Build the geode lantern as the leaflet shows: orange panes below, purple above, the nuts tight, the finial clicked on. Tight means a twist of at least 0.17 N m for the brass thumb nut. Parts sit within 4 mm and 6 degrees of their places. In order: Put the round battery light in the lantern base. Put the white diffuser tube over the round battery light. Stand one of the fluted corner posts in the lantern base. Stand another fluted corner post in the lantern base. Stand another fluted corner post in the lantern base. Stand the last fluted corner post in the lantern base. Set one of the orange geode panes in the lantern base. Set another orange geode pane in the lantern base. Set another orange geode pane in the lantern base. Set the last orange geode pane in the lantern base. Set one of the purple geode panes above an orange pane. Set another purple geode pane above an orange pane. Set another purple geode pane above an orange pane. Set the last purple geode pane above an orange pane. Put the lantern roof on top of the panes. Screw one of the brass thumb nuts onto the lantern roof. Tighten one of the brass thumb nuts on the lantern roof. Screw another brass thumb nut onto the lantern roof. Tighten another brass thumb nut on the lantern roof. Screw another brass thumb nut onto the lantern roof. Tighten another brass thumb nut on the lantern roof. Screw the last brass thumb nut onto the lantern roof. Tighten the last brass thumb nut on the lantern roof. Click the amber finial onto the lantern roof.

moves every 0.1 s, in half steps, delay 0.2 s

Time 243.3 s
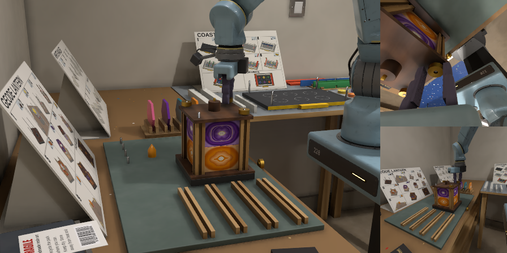C516 R522557501500600500529500596029e583457479

R490500504500420500500
R488500502500398500500
R486500498500386500500
R486498494500384500500
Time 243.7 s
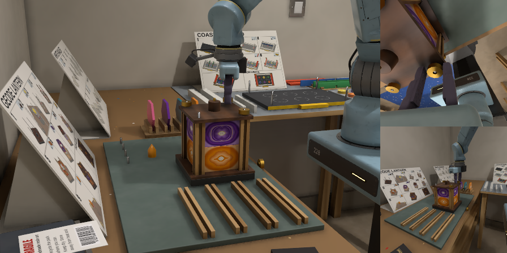C516 R521557502500600500484500599029e582455486

R488500490500384500500
R492500488500386498500
R494500486500384498500
R496500486500384500500
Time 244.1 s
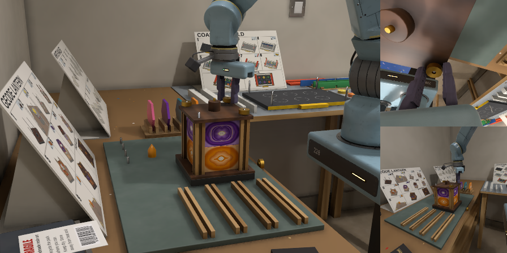C516 R518557500499600500414499551029e580454493

R500500486500384500500
R504500486500384500500
R508500488500384498500
R510500488500384498500
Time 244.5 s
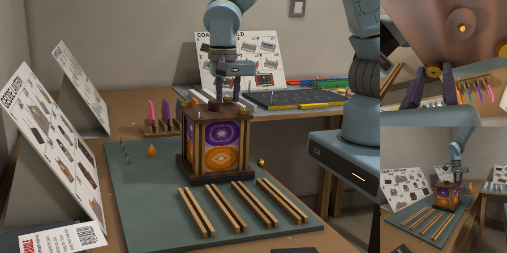C516 R518557497499600500406499465029e580452499

R510500490500386500500
R512500494500388500500
R514500498500390500500
R514500500500390500500
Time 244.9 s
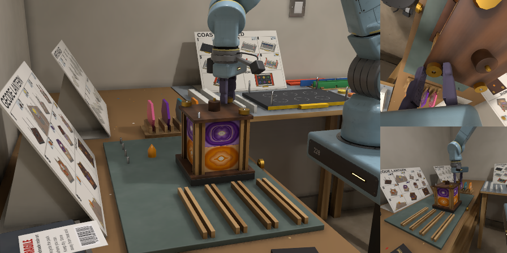C516 R520557495499600500467500406029e580451504

R514500502500390498500
R514500504500392498500
R512500508500392500500
R510500510500394500500
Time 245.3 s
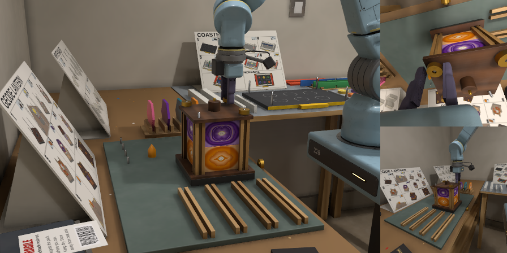C516 R523557495500600501548501412029e581450509

R506500512500396500500
R504500512498396500500
R504500512498398500500
R500500514500398500500
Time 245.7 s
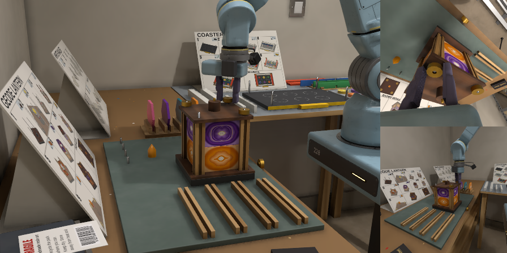C516 R525557497499600501597501474029e582450514

R496500512500400500500
R494500512500400500500
R492500510500398500500
R492500508500398498500
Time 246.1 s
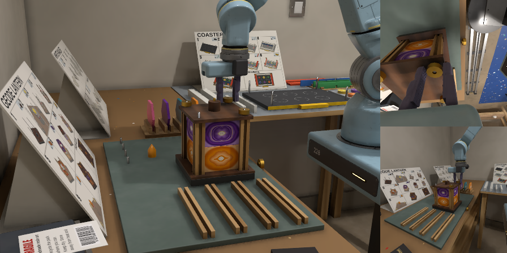C516 R524557500499600500587500549029e581450519

R490500504500416498500
R490500500500440500500e494504506
R494500498500468500500
R500500498
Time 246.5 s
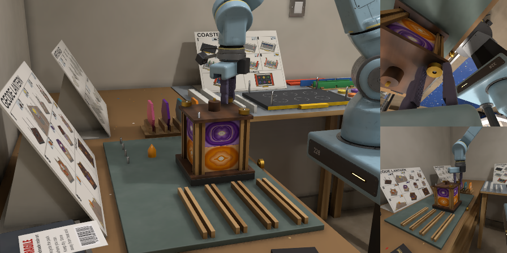C516 R522557501500600501536499593029e579451522

hold
hold
R500500500500500500490
hold
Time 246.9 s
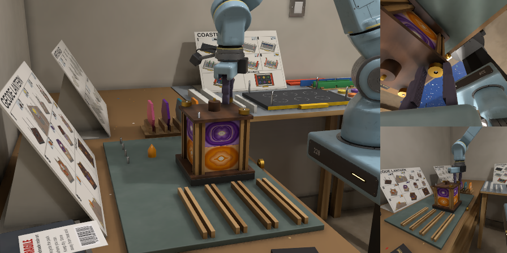C516 R522557501500600501528499596029e579451522

hold
hold
R500500500500502500492
hold
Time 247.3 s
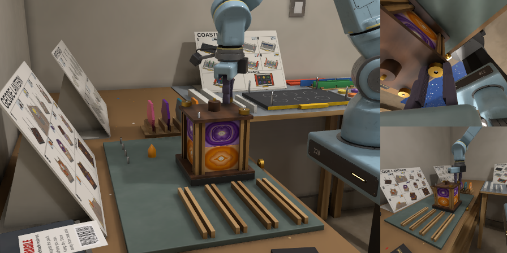C516 R522557501500600501528499596024e579451522

R500500500500508500500
R504500498500534500500
R506500496500564500500
R506500494500588502500
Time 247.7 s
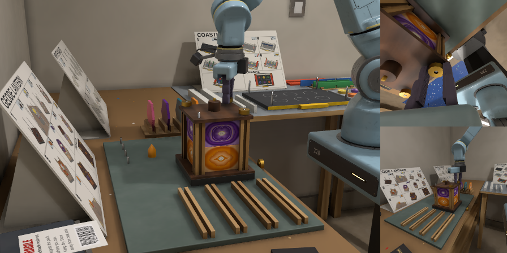C516 R522557501500600501539499592023e579451521

R506500492500600502500
R504500490500606500500
R502500490500606500500
R500500488500604502500
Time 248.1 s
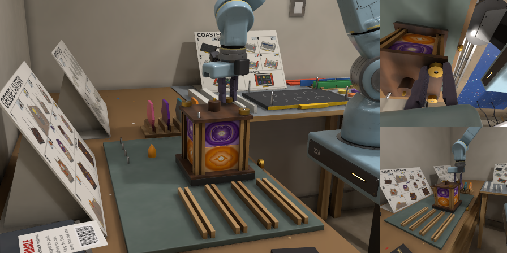C516 R524557500500600501591500542023e581450517

R498500488500604502500
R496500490500604500500
R494500490500606500500
R492500492500606502500
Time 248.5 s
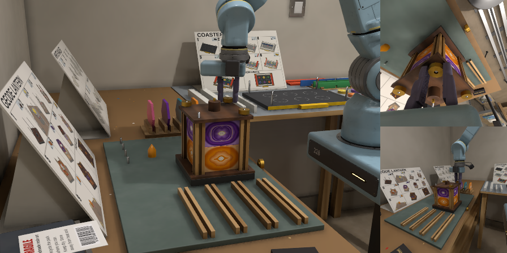C516 R524557497500600500593500464023e581450512

R490500492502606500500
R488500494502606500500
R488500498500608502500
R488500500500610502500
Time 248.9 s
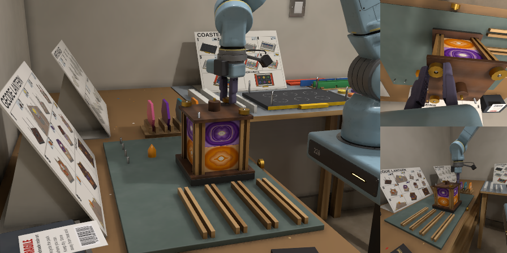C516 R523557496500600500538500408023e581451507

R488500502500610500500
R488500504500612500500
R490500506500612500500
R490500508500614500500
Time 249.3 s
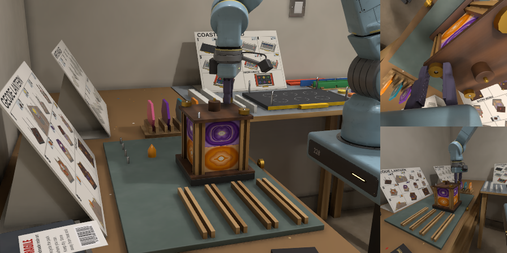C516 R520557496499600500456500410023e580452503

R492500510500616500500
R496500512500616500500
R498500512500616500500
R500500512500616500500
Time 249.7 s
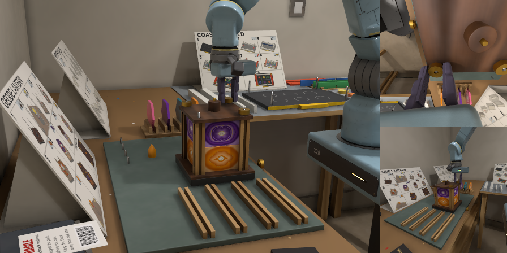C516 R519557497499600500403499477023e580453498

R504500512500616500500
R506500510500616500500
R508500510500618500500
R510500508500616500500
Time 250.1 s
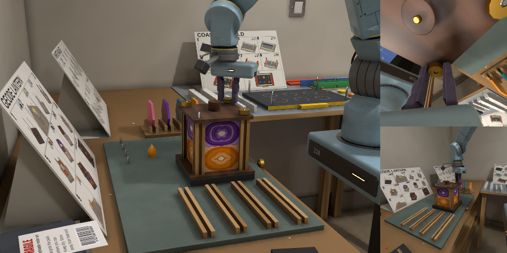C516 R519557500500600500420500560023e581454492

R512500504500616500500
R512500502500614500500
R510500500500594500500
R508500500500568500500e503516456
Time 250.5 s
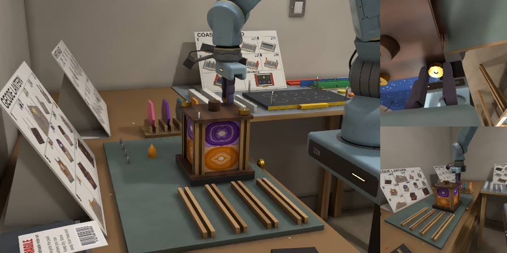C516 R521557501500600500496500600023e583456483

R504500498500538500500
R502500500502512500500
R500500500
hold
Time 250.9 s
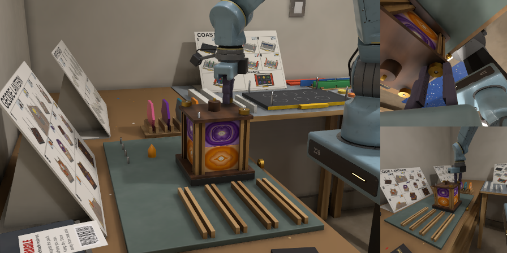C516 R522557501499600500529500596023e583458477

R500500500500500498515
R500500500500500498506
hold
hold
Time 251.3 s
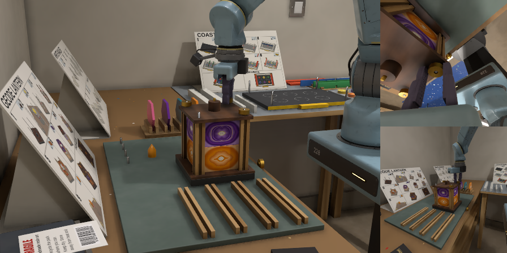C516 R522557501500600500529500596029e583458477

R500500500500496500500
R496500502500470500500
R494500506500438500500
R490500504500410500500
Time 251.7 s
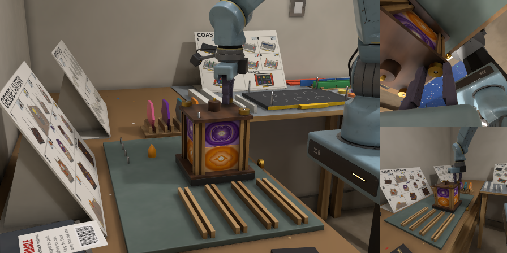C516 R522557501500600500520500598029e583458478

R488500500500392500500
R486500496500386500500
R486500492498384500500
R490500490498384500500
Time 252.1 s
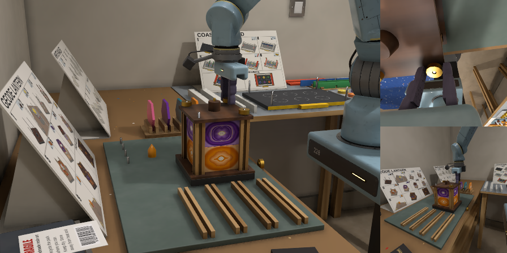C516 R520557501500600500446499584029e581455487

R492500488500384500500
R496498486500386500500
R498500486500386498500
R502500486500384500500
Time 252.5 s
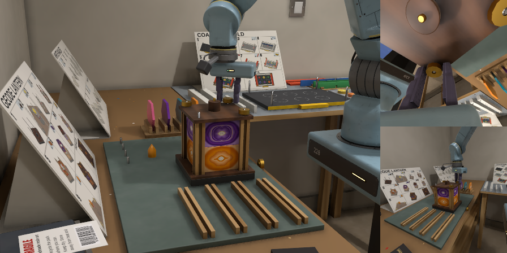C516 R518557499499600500401499511029e580453495

R504500486500384500500
R508500488500384500500
R510500490500384500500
R512500492500386500500
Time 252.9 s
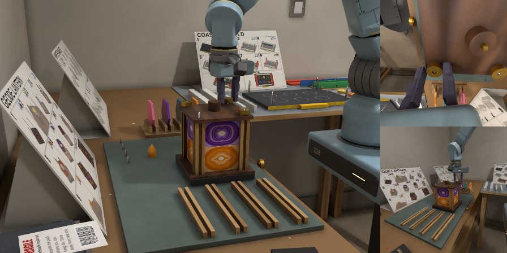C516 R519557496500600500429500430029e580452500

R514500494500388500500
R514500498500390500500
R514500500500390500500
R512500504500390500500
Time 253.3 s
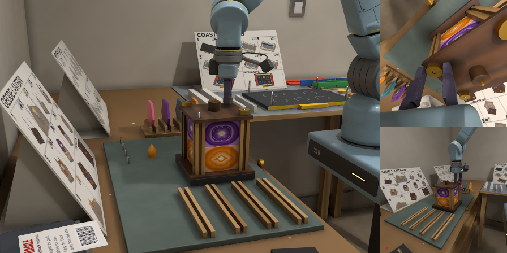C516 R522557495499600500506500400029e581451505

R512500506500392500500
R512500508500396500500
R508500510500396500500
R506500512500394500500
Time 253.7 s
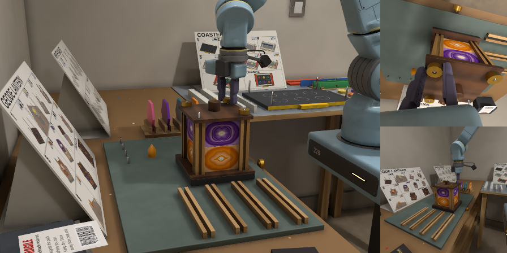C516 R524557496499600500577500437029e582450510

R504500514500396500500
R502500514500398500500
R498500512500398500500
R496500512500400500500
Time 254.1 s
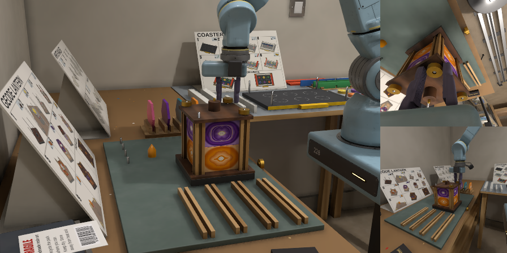C516 R525557499499600501599501511029e582450515

R494500512500398500500
R492500510500396500500
R490500506500408498500
R490500502500424498500
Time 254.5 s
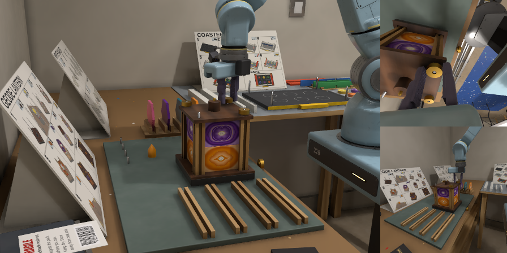C516 R524557501499600501563500578029e580450520

R492500500500450500500
hold
R500500498498496500500
hold
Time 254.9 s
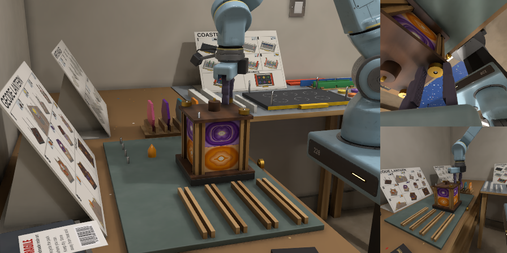C516 R522557501499600501528499596029e579451522

R500500500500500500500
R500500500500500500490
hold
hold
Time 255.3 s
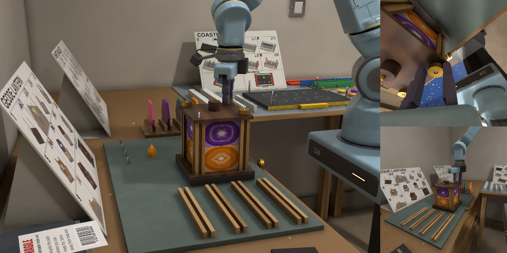C516 R522557501499600500528500596027e579451523

R500500500500500500492
hold
hold
R502500500500518500500
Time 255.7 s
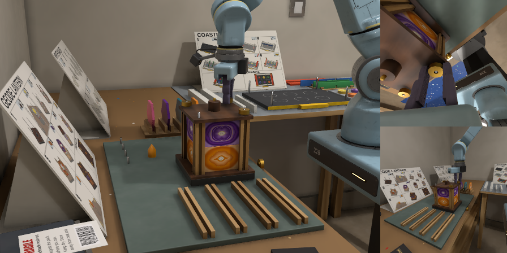C516 R522557501499600500528500596023e579451523

R504500498500548500500
R506500496500576500500
R506500492500596500504
R506500492500602500500
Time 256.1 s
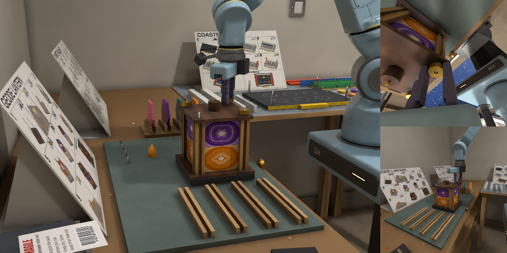C516 R523557501499600500558500581023e579451520

R504500490502604500500
R502500490502606500500
R500500488500606500500
R498500488500606500500
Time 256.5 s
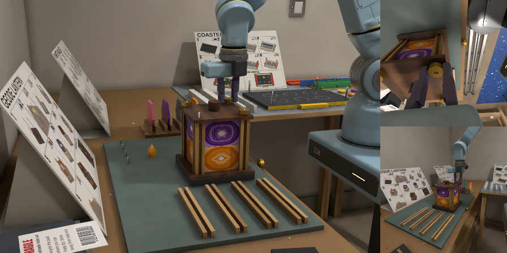C516 R524557499499600501599500516023e581450515

R496500490500606500500
R494500490500606500500
R492500492500606500500
R490500494500606500500
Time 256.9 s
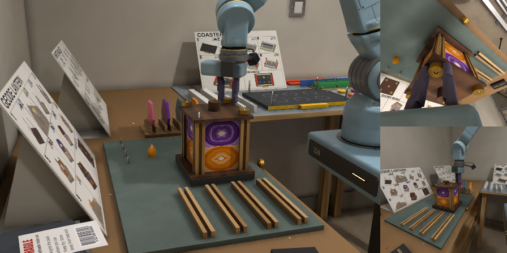C516 R524557497500600500580500440023e581450511

R488500496500608500500
R488500498500608500500
R488500500502610500500
R488500502502612500500
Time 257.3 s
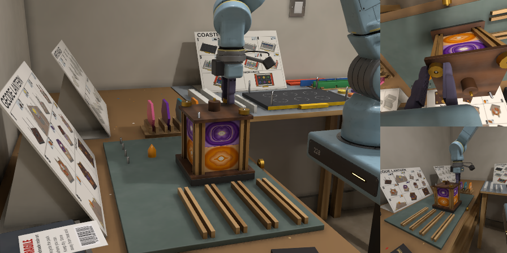C516 R522557495500600500511500401023e580451506

R488500506500612500500
R490500508500614500500
R492500510502616500500
R494500510502616500500
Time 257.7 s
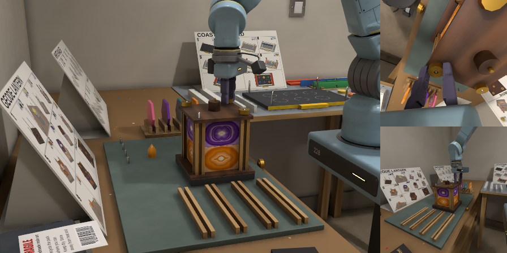C516 R520557496500600500431500427023e580452501

R496500512500616500500
R500500512500616500500e504506468
R502500512500616500500
R504500512502616500500
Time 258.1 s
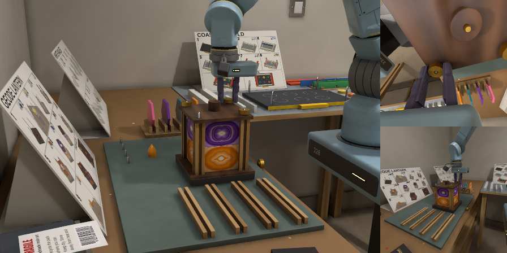C516 R519557498500600500400500508023e580453495

R506500510502616500500
R510500508500616502500
R510500506500618502500
R512500504500616500500
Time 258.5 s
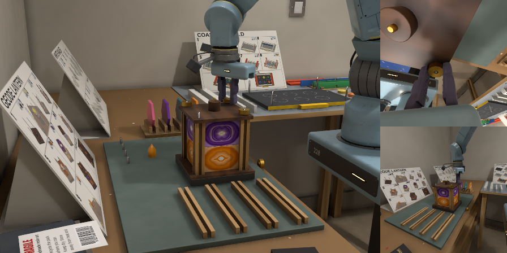C516 R520557501500600500443500582023e581455488

R510500502500606500500
R508500500502584500500
R506500498502556500500
R502500500500526500500
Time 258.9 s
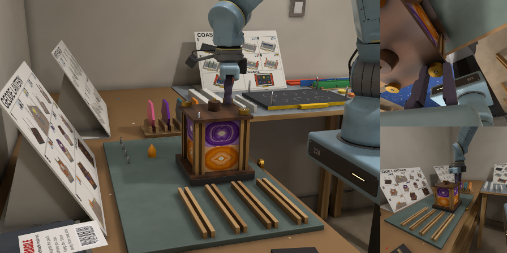C516 R522558501500600500518500598023e583458479

hold
R500500500
hold
R500500500500500500515
R500500500500500500507
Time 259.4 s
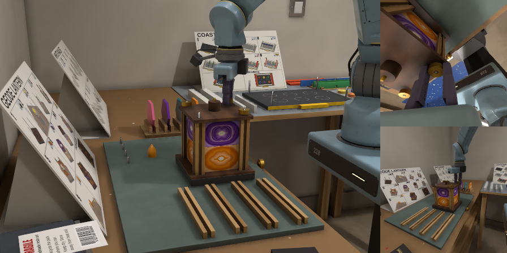C516 R522558501500600500529500596023e583458477

hold
hold
R498500500500488500500
R496500504500456500500
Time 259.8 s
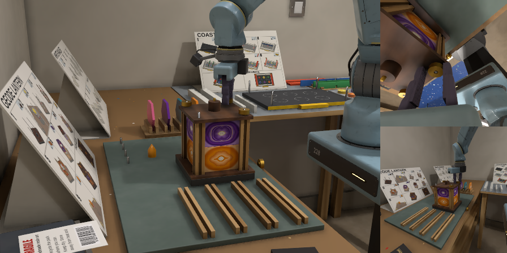C516 R522558501500600500529500596030e583458477

R492500506500426500500
R490500504500402500500
R488500498500390500500
R486500494500384500500
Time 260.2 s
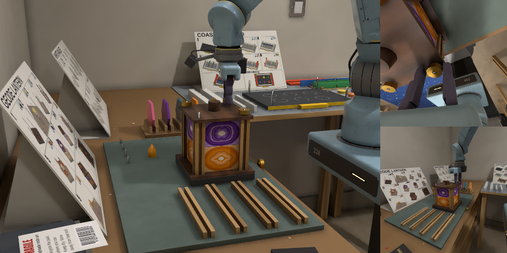C516 R521558502500600500478500598030e582456484

R488500490500384500500
R490500488500384498500
R494498488500384498500
R496500486500386500500
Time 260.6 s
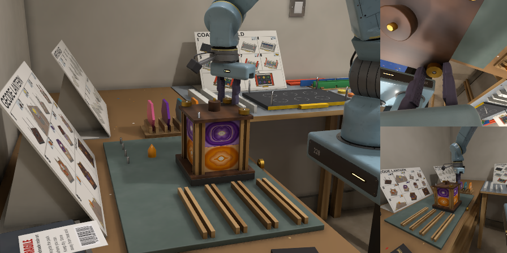C516 R518557500500600500410500544030e580454492

R500500486500384500500
R502500486500384500500
R504500486500386500500
R508500488500386498500
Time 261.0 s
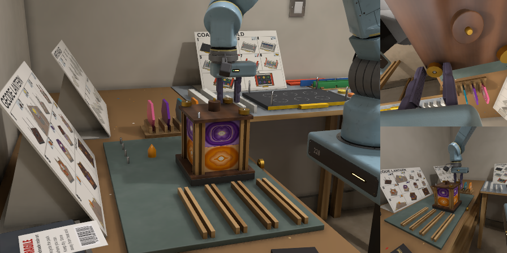C516 R518557497499600500409499459030e580453498

R512500490500384498500
R514500494500386500500
R514500496500390500500
R514500500500392500500
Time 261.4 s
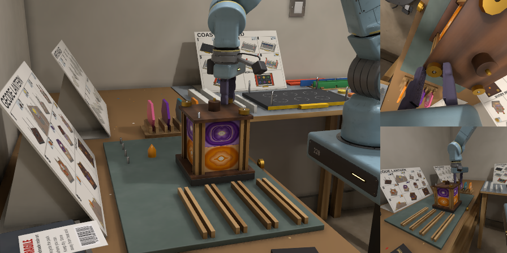C516 R520557495499600500474500403030e580452503

R512500502500390500500
R512500504500392500500
R512500506500394498500
R510500510500396500500
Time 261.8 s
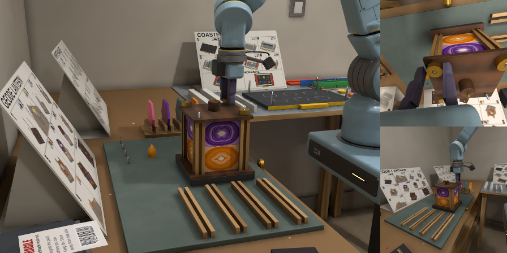C516 R523557495499600500554501416030e581451508

R508500512500394500500
R506500512500396500500
R502500512500398500500
R500500512500400500500
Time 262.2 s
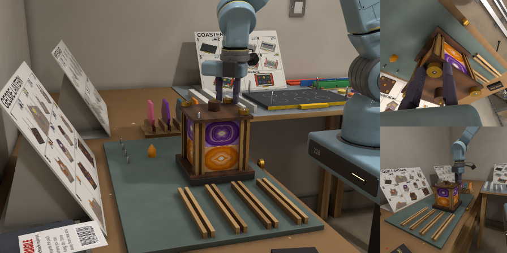C516 R525557498499600501598501480030e582450513

R498500512500398498500
R496500512500398498500
R492500512498396500500
R492500510498398500500
